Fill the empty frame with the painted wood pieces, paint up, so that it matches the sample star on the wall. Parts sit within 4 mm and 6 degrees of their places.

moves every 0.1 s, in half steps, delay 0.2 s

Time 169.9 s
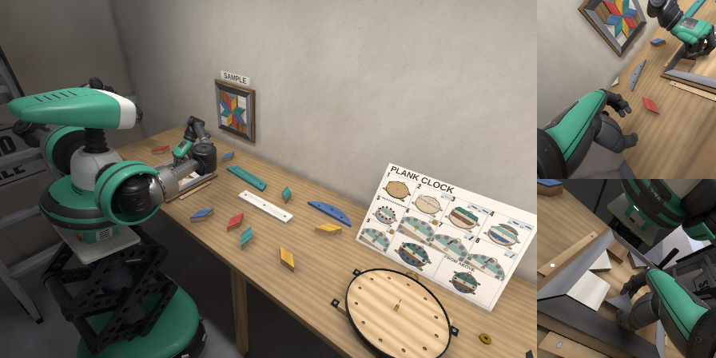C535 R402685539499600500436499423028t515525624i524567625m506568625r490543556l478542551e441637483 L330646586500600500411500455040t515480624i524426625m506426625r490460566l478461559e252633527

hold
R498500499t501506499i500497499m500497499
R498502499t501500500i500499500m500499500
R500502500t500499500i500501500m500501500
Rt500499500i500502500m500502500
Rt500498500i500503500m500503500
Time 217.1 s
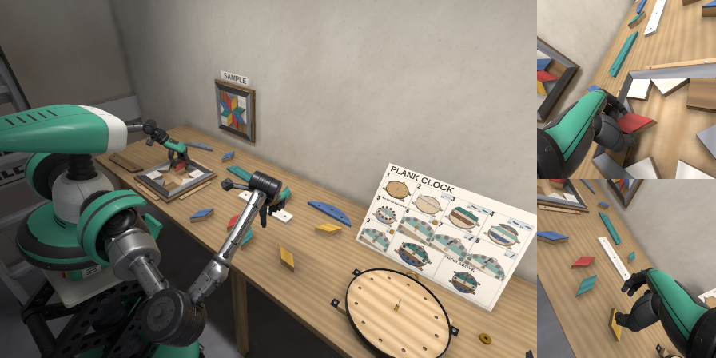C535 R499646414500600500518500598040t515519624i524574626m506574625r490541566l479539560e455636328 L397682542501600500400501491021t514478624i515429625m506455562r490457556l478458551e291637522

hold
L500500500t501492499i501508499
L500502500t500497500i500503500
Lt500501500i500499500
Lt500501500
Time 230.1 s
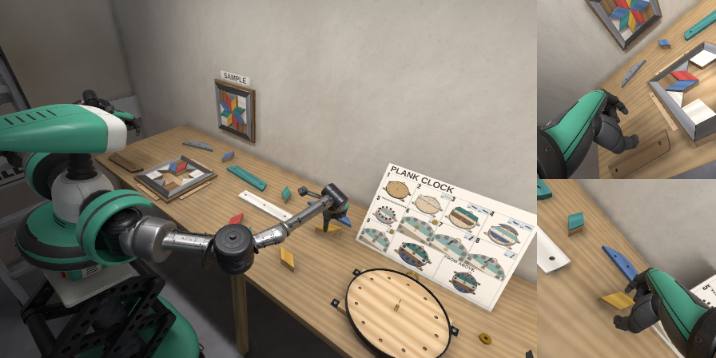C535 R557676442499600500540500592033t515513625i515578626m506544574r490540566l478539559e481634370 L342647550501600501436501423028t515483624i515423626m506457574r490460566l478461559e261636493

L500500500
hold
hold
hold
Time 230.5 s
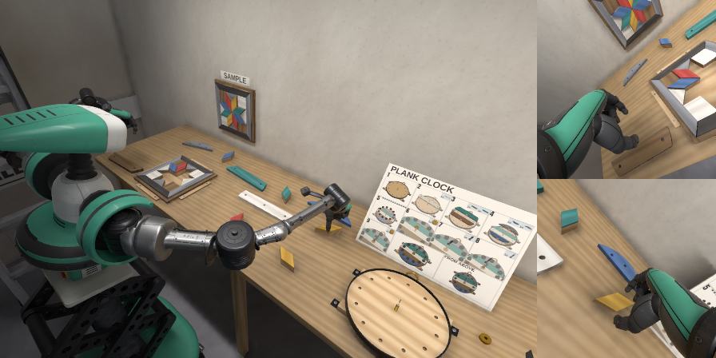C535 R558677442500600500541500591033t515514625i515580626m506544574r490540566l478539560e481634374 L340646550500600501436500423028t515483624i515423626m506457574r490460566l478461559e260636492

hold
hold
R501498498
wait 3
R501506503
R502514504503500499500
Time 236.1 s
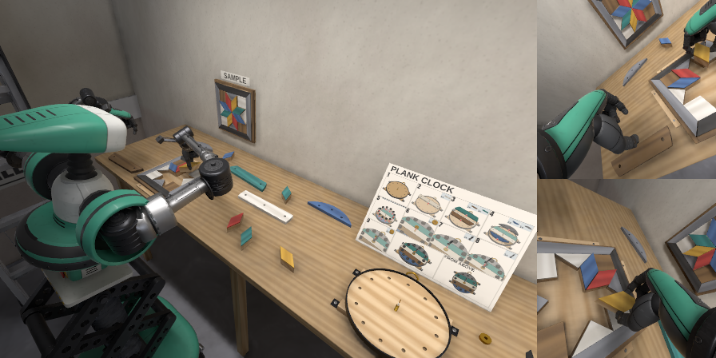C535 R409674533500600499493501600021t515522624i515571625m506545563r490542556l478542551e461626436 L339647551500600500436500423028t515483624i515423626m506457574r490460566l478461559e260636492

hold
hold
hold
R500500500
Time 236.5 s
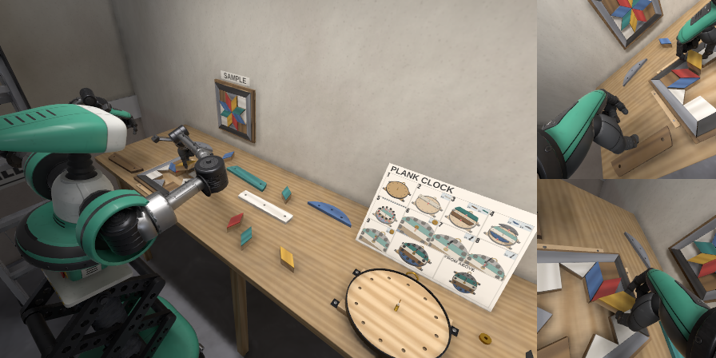C535 R406674535500600500492500600021t515522624i515571625m506545563r490542556l478542551e456626440 L340646550500600500436500423028t515483624i515423626m506457574r490460566l478461559e260636492

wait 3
R496500495501500503500
R492502490501502506500
R494504491500502504500
R498506496
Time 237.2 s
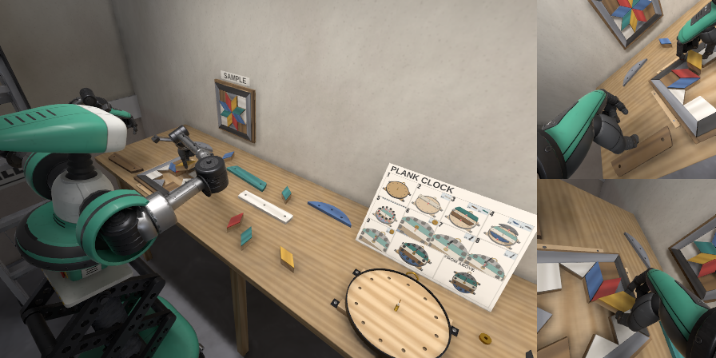C535 R406674535499600500492500600021t515522624i515571625m506545563r490542556l478542551e457626440 L340646551500600500436500423028t515483624i515423626m506457574r490460566l478461559e260636492

R501510498
R500514500
R500512500
R497506501
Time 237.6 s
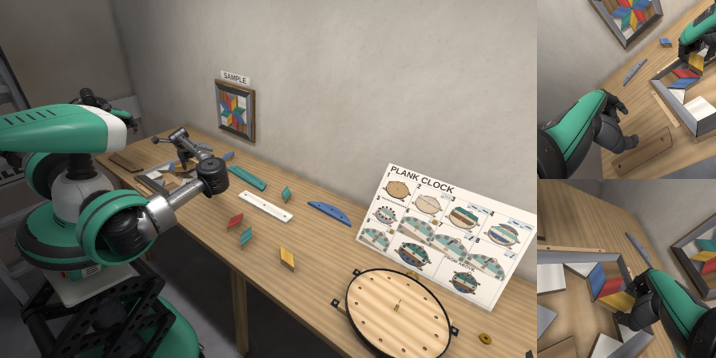C535 R405676534497600500493500600021t515522624i515571625m506545563r490542556l478542551e457627439 L340646551500600500436500423028t515483624i515423626m506457574r490460566l478461559e260636492

R497504501
R499504502
R500510500
R500514500
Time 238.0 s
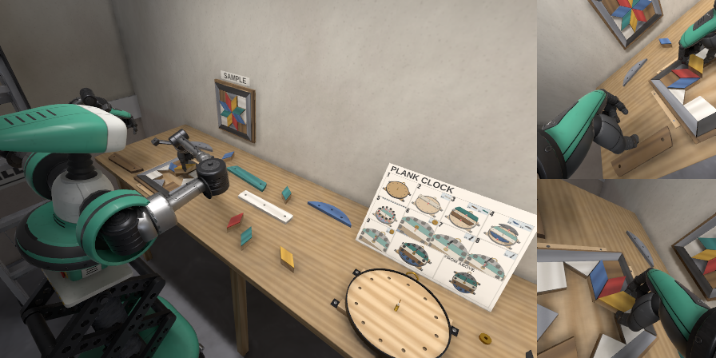C535 R404677534497600500493500600021t515522624i515571625m506545563r490542556l478542551e457628439 L340646551500600500436500423028t515483624i515423626m506457574r490460566l478461559e260636492

R503516502
R505514503
R503508502
R503502499
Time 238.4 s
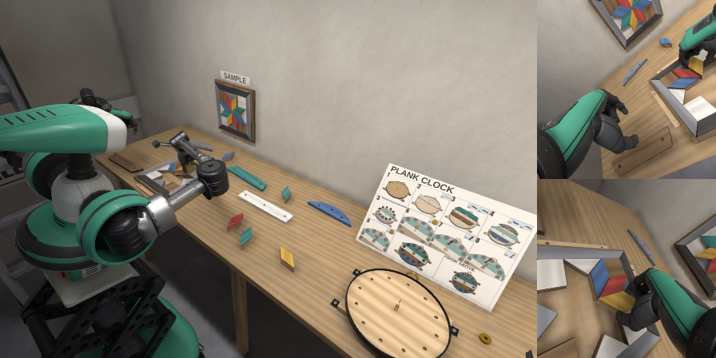C535 R405680534497600500493500600021t515522624i515571625m506545563r490542556l478542551e457630440 L340646551500600500436500423028t515483624i515423626m506457574r490460566l478461559e260636492

hold
hold
R500500500t501508499i501491499r500501500
R500502500t500503500i500497500
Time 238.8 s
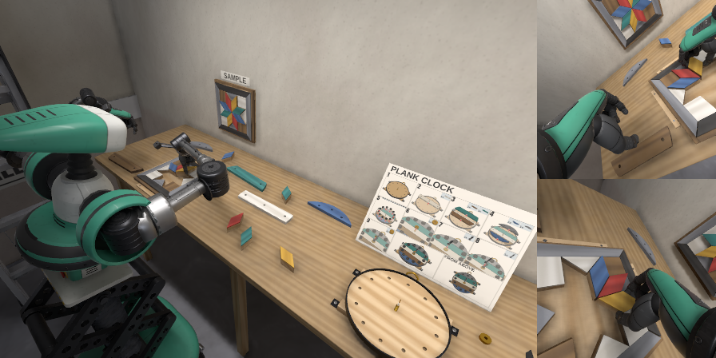C535 R405681535497600500493500600021t515522624i515571625m506545563r490542556l478542551e457630439 L340646551500600500436500423028t515483624i515423626m506457574r490460566l478461559e260636492

Rt500499500i500501500r500499500
Rt500499500i500501500r500499500
Rt500499500i500502500
Rt500498500i500502500
Rt500496500i500505500m500500502r500500501l500499501
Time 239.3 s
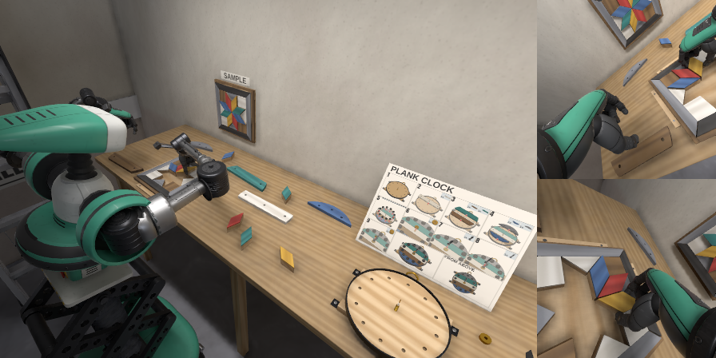C535 R405682535497600500493500600024t515520624i515572626m506545563r490541556l478542551e457630440 L340646551500600500436500423028t515483624i515423626m506457574r490460566l478461559e260636492

Ri500506500m500499506r500499504
Rm500500506r500501505l501498505
Ri500501500m500500506r500499506l501499503
R503494499m500500505l501499506
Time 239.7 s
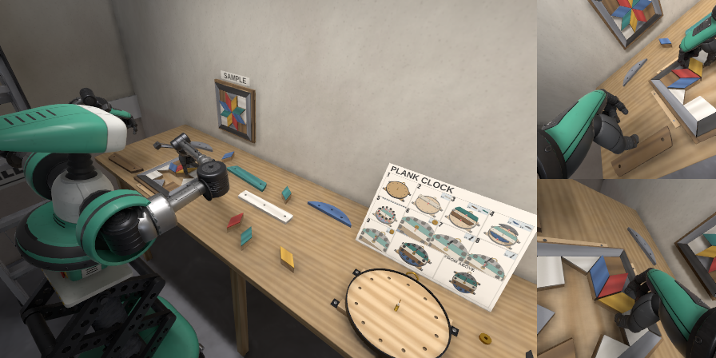C535 R405682535497600500493500600029t514517624i515577626m506544566r490541558l478541551e457630439 L340646551500600500436500423028t515483624i515423626m506457574r490460566l478461559e260636492

R506486499500502500500m500499504r500498503
R523476493501508498500r500500502l500499504
R545472483501516498500t501499500r500500502
R578474473499526497500m500500501l500500501e536476461
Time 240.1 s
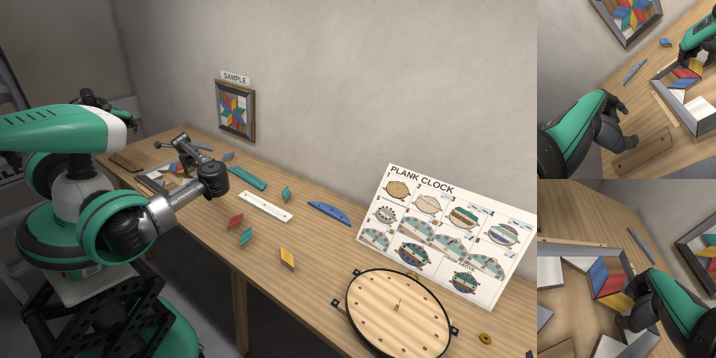C535 R406681535497600500493500600030t515516624i515578626m506544573r490540564l479539558e458630439 L340646551500600500436500423028t515483624i515423626m506457574r490460566l478461559e260636492

R605480463498534499500t500499500i500501500e543476449
R622484458500540500500e547482439
R628486456500544500500t500499500e545492438
R628490456498544499500e537494443
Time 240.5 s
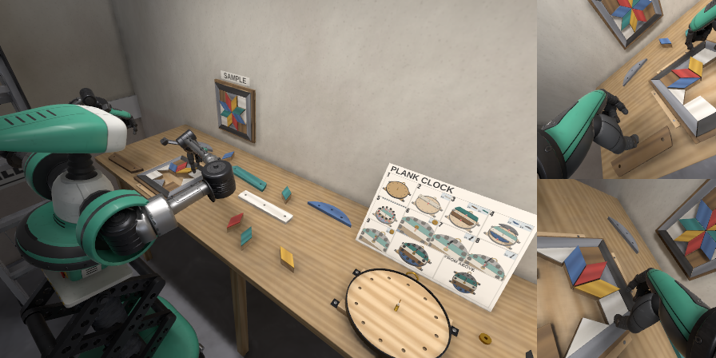C535 R421676530499600501510500599031t515515624i515578626m506543574r490540566l478539560e464626432 L340646551500600500436500423028t515483624i515423626m506457574r490460566l478461559e260636492

R628490456498544499500t500499500e532494444
R629488457498544499500e526490446
R629494455498544499500e522494448
R629498455498544499500e519500453
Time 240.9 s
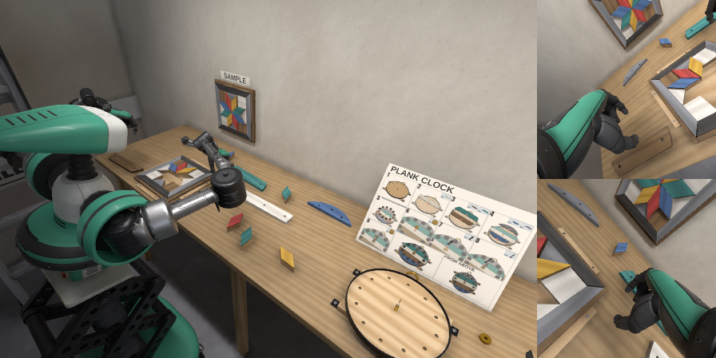C535 R448673521499600501541499591032t515515624i515579626m506543574r490540566l478539560e473624419 L340646551500600500436500423028t515483624i515423626m506457574r490460566l478461559e260636492

R629502457498544499500e515502460
R629508457498544499500e512504470
R629508457499542497500e510504473
R628508456499542497500e507506476
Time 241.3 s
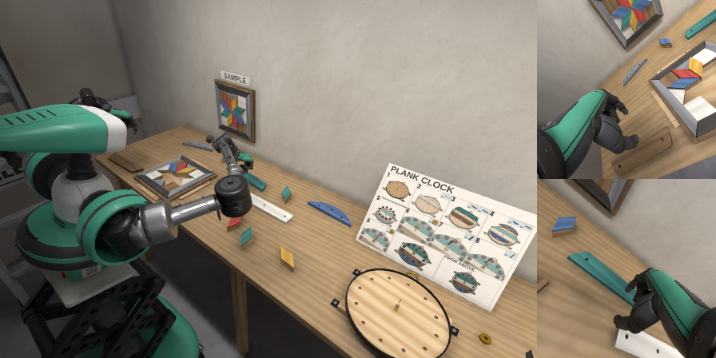C535 R475673512499600501567500574032t515514624i515579626m506543574r490540566l478539560e477624409 L340646550500600500436500423028t515483624i515423626m506457574r490460566l478461559e260636492

R628510456498544499500e505510489
R621508459498542499500e501504498
R610508462498538499500
R586504471501530498500
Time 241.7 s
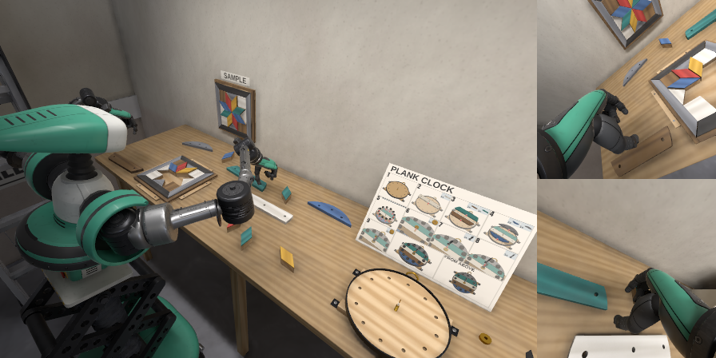C535 R502675503500600500587500549032t515514624i515579626m506543574r490540566l478539560e479625404 L340646550500600500436500423028t515483624i515423626m506457574r490460566l478461559e260636492

R557504479501520498500
R530502490499510497500
hold
hold
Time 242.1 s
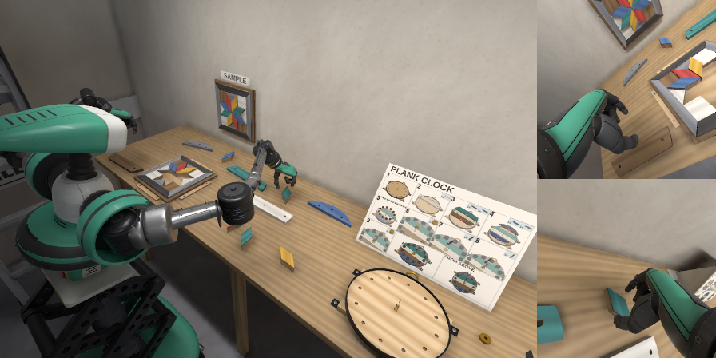C535 R521676497499600500596500529032t515514624i515579626m506543574r490540566l478539560e479627405 L340646551500600500436500423028t515483624i515423626m506457574r490460566l478461559e260636492

R498498499500500500500
hold
hold
R500500500
